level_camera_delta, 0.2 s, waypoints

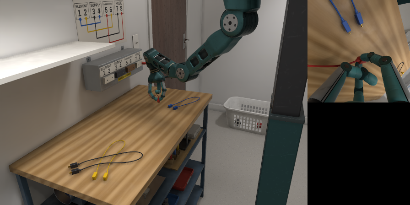R 9 535 1328, 8 91 -41, -25 -38 -89, 21, tips 0 30 106, 12 7 150, -11 6 149. Base. Camera 603, -1 39 92, 100 4 0

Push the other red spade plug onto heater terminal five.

R490487510517520498485t500500500i484491489m515491490
